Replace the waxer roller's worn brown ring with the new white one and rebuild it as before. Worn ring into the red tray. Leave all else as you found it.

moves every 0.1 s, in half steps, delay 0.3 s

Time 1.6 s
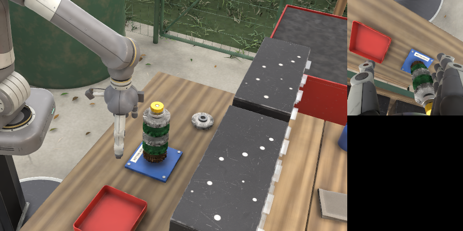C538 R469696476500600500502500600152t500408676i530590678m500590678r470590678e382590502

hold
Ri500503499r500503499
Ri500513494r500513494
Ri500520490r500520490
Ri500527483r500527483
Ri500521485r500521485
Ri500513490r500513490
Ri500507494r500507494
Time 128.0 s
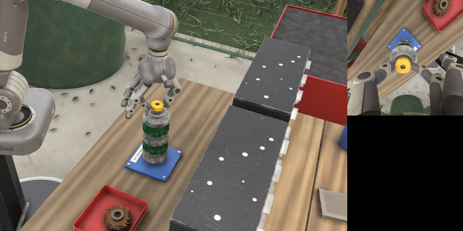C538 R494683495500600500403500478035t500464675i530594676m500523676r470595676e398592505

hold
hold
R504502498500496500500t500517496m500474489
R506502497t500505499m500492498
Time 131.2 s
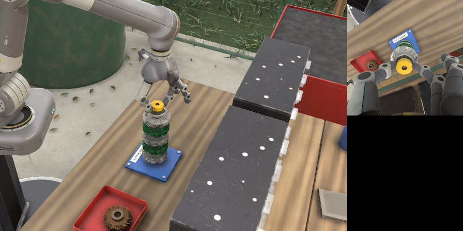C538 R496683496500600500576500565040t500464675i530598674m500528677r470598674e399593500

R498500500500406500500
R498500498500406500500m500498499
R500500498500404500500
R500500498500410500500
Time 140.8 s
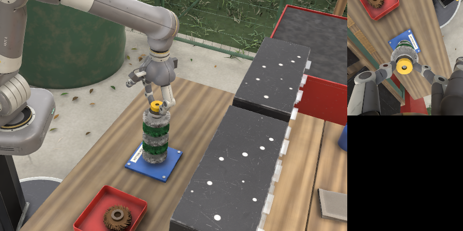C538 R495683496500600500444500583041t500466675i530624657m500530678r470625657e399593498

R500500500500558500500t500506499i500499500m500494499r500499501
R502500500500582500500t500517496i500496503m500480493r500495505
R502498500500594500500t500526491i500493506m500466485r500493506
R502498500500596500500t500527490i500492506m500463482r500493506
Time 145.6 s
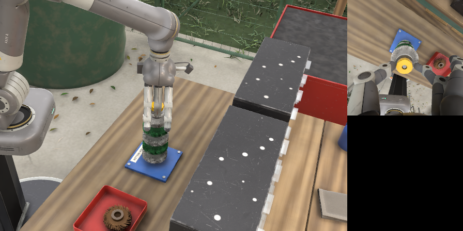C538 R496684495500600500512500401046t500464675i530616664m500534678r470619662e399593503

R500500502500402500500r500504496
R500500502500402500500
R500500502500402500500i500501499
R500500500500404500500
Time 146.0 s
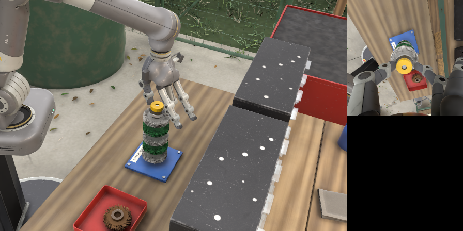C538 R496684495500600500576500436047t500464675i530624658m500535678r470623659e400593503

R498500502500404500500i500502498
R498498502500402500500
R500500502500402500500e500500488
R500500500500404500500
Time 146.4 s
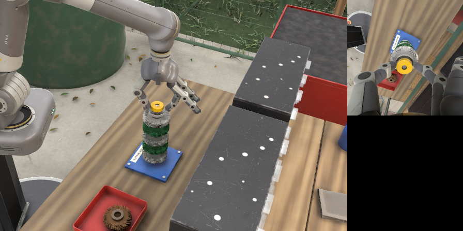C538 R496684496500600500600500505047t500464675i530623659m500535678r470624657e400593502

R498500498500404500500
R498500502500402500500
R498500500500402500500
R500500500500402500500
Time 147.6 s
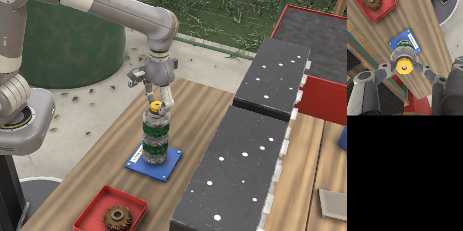C538 R495684496500600500445500584047t500464675i530623659m500535678r470624657e399593498

R500500500500502500500t500504501m500494500
R500498500500504500500t500504500
R500500500500508500500t500499500m500494500
R500500502500516500500m500495500
R500500500500530500500t500502499m500498499
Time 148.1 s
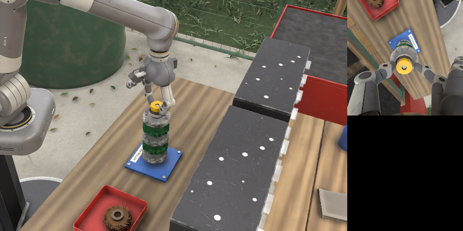C538 R495684496500600500443500583043t500465676i530622659m500532678r470624657e399593498

R500500500500558500500t500513497i500501499m500485495r500497503
R502500500500584500500t500523493i500497502m500471488r500493506
R502500500500594500500t500528490i500493505m500462482r500493506
R502498500500596500500i500493506r500492506
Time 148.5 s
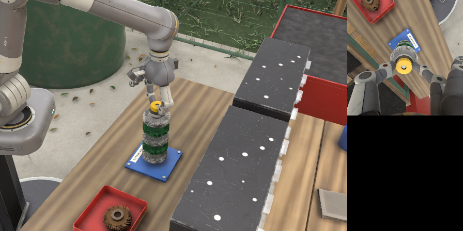C538 R495684496500600500455500589040t500465676i530622659m500528678r470624657e399593499

R502498500500596500500t500527490i500495503m500462482r500492506
R502498500500596500500i500498502r500492506
R502498500500596500500i500496502r500492505
R502498498500598500500i500493504r500492505
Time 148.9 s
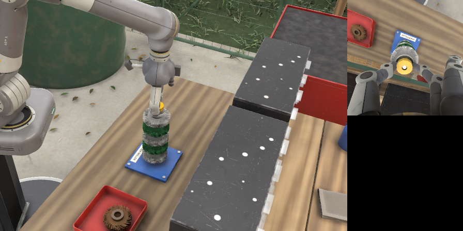C538 R496684496500600500522500598034t500469675i530612668m500526677r470617663e399593499

R502498498500596500500i500493504r500492505
R502498498500596500500i500493504r500492505
R500498498500596500500i500494503
R500498498500596500500
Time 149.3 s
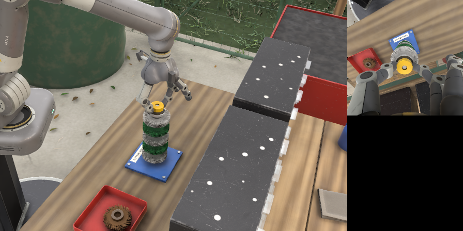C538 R496684496500600500582500557034t500469675i530607671m500526677r470607670e400593500

R500498498500596500500i500496501r500499500
R499498496500596500500i500496501
R498498496500596500500
R498498498500596500500i500498501r500497501
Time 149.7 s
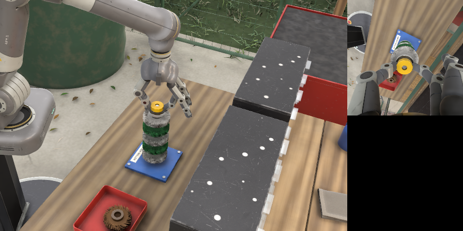C538 R496684496500600500599500487034t500469675i530599675m500526677r470599675e400593501

R498498498500596500500
R498498498500596500500
R498498498500596500500
R496498499500596500500
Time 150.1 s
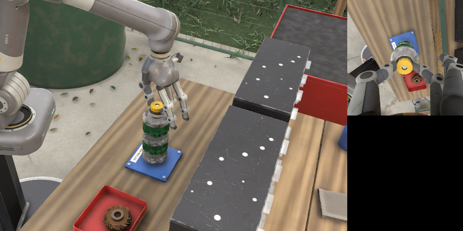C538 R496684495500600500565500424034t500469675i530595676m500526677r470598675e400593502

R496498499500596500500
R496498499500596500500
R496498501500596500500
R496498501502596500500
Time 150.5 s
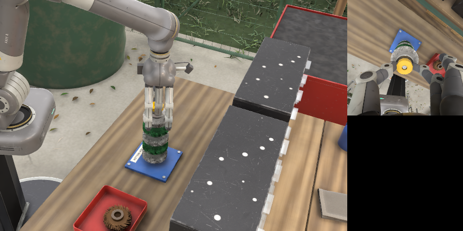C538 R496684495500600500497500400034t500469675i530594676m500526677r470596676e399593503

R496498501502598500500
R496498502500598500500
R496498502500584502500
R498498502502566500500
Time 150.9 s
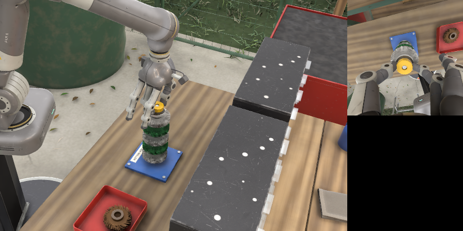C538 R495684495500600500430500428034t500469675i530594676m500526677r470596676e399593504

R498498500500544500500
R498498500500518500500
hold
hold
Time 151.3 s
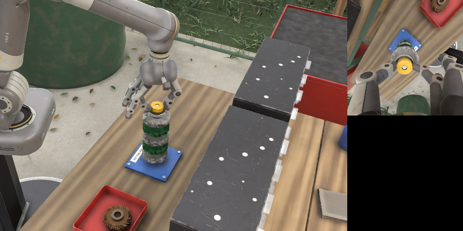C538 R495684495500600500401500484034t500469675i530594676m500526677r470596676e399593505

Rt500519494m500472489r500499500
R498498500500498500500t500506499m500491498
R498498500500496500500t500499500m500501500r500501500
R498498500500492500500t500498500m500502500r500501500
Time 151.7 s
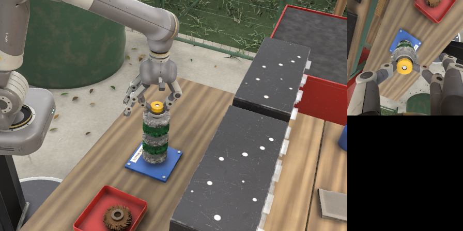C538 R495684495500600500400500492034t500469675i530594676m500526677r470596676e399593505

R498500500500476500500t500497500m500503500
R500500500500458500500m500503500
R500500500500434500500t500498500
R500500500500412500500t500498499
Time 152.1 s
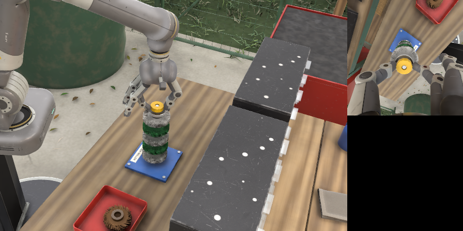C538 R495684495500600500401500487039t500466676i530594676m500528678r470596676e399593505

R500500498500404500500t500499500i500506497m500503500r500505497
R502500498500402500500t500501500i500518491r500516491
R502500500500402500500t500501500i500520489r500519489
R502500500500402500500i500517489r500519488
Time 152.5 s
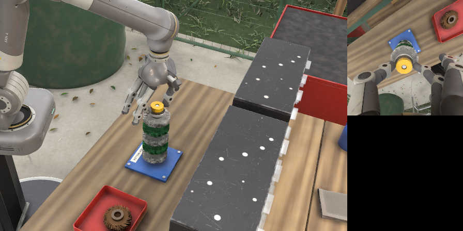C538 R495684495500600500423500436044t500463676i530594676m500531678r470596676e399593504

R502498500500402500500i500511491m500501500r500513490
R502498500500402500500i500509492r500508493
R502500500500402500500i500507494r500505496
R500500500500404500500
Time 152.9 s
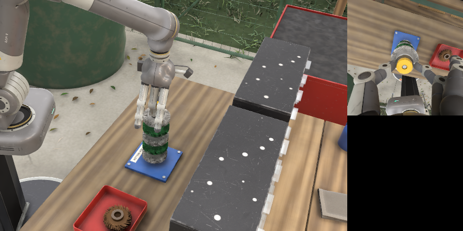C538 R495684495500600500488500401046t500464676i530616664m500533678r470618663e399593504

R500500500500402500500
R500500502500402500500
R502500502500402500500
R502500502500402500500
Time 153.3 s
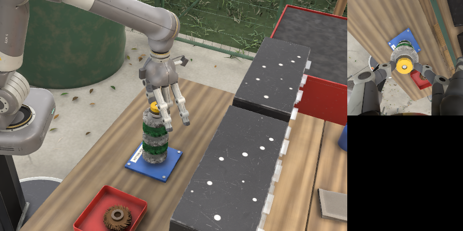C538 R496684495500600500559500419046t500464676i530624657m500534678r470625657e400593503

R500500500500404500500
R498500502500402500500
R498498502500402500500
R500498502500402500500
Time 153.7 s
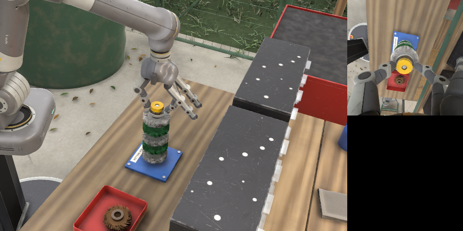C538 R496684495500600500598500481046t500464676i530625657m500534678r470625657e400593502

R500500500500404500500
R498502500500404500500e500500488
R498500500498402500500
R498500498498402500500
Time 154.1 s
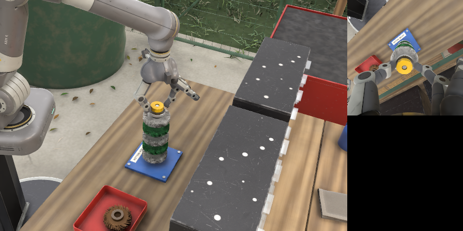C538 R496684496500600500584500554046t500464676i530625657m500534678r470625657e399593501

R498500502500402500500
R498500500500402500500
R498500500500404500500
R500500500500404500500
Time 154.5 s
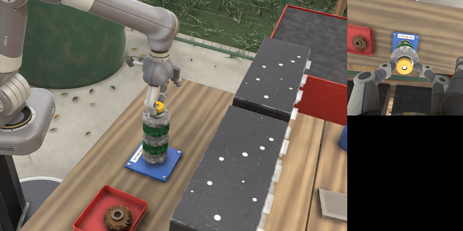C538 R496684496500600500525500597046t500464676i530625657m500534678r470625657e399593499

R500500498500412500500
R498500498498426500500
R498500500498452500500
R500500500500480500500
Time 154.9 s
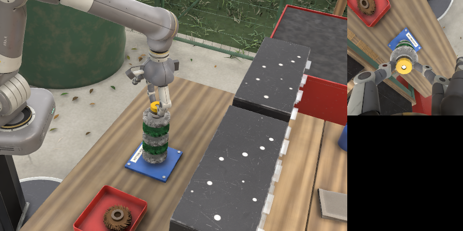C538 R495684496500600500453500588046t500464676i530625657m500534678r470625657e399593499

hold
R500500500
hold
hold
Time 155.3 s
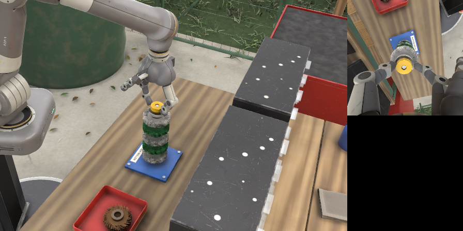C538 R495684496500600500429500570046t500464676i530625657m500534678r470625657e398593498

Rt500504500m500495500
R500500500500502500500
R500500500500504500500t500501500m500495500
R500500500500506500500t500499500m500495500
R500500500500516500500m500495500
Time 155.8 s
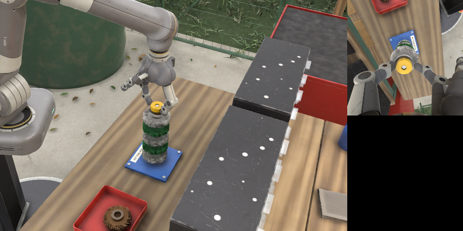C538 R495684496500600500429500571045t500464676i530625657m500533678r470625657e398593498

R500500500500532500500t500504499m500494498
R502500500500558500500t500515496i500494505m500479492r500497503
R502498500500582500500t500524492i500493506m500466485r500493506
R502498500500594500500t500526491i500492506m500463483r500492506
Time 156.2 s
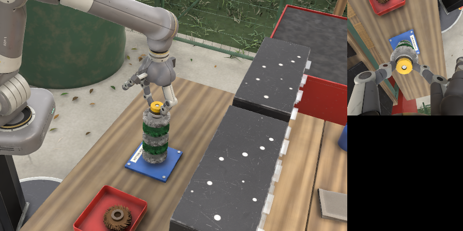C538 R495684496500600500434500576040t500465676i530625657m500528678r470625657e399593498

R502498500500596500500t500526491i500492506m500462482r500492506
R502498500500596500500i500492506r500492506
R502498500500596500500i500492505r500492505
R502498498500596500500i500492505r500492505
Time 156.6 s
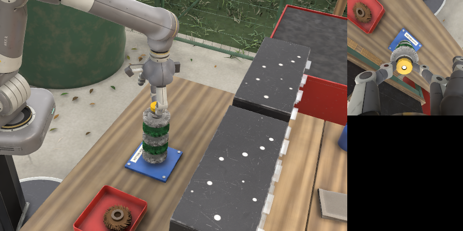C538 R495684496500600500485500599034t500468675i530618662m500525677r470618663e399593499

R502498498500596500500i500492505r500492505
R502498498500596500500i500492505r500492505
R500498498500596498500i500492504r500492505
R500498498500596498500i500493504
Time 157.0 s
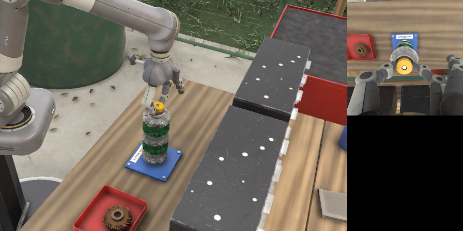C538 R496684496500600500556500583034t500468675i530608669m500525677r470608669e400593500

R500498498500596500500i500494503
R499498496500596500500
R499498496500596500500
R498498496500596500500
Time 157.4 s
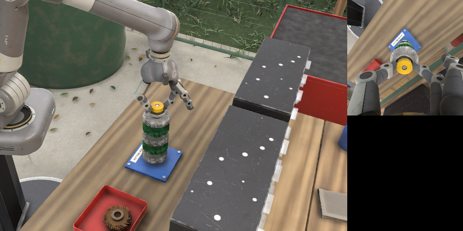C538 R496684496500600500597500524034t500469675i530599675m500526677r470599675e399593501

R498498498500596500500
R498498498500596500500
R498498498502598500500
R498498498502598500500
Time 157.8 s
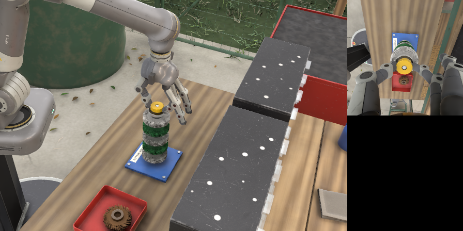C538 R496684495500600500588500453034t500468675i530595676m500526677r470598675e400593502

R496498499500596500500
R496498499500596500500
R496498501500596500500
R496498501500596500500
